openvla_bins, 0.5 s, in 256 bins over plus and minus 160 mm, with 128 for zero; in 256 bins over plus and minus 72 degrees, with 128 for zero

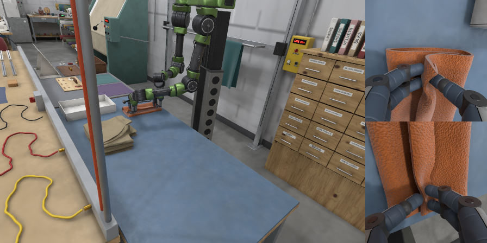R -211 -130 1688, -33 63 70, -51 -75 43, 3, tips 0 -13 143, 12 7 146, -12 8 146. L -383 -83 1569, -33 63 70, -51 -75 43, 4, tips 0 10 145, 12 -11 146, -12 -11 146. Base. Camera 737, 8 -88 -47

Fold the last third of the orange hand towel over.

134 133 122 118 131 121 63 128 122 129 128 135 128 128 134 128 133 132 123 118 131 121 62 128 135 129 128 123 128 128 123 128 128 128 128
